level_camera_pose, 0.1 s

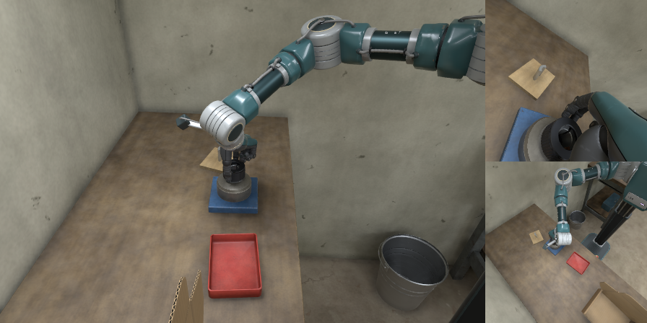R -19 533 701, 0 100 0, 32 0 95, 62, tips 15 8 125, 23 85 125, 6 85 125, -10 40 66, -22 39 60. Base. Camera 1486, 0 59 81, 100 -1 0
R495633425500600500532500595062t500500500i500500500m500500500r500500500l500500500 B500500500

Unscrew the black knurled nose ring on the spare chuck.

R495633425501600499565500576063t500501500
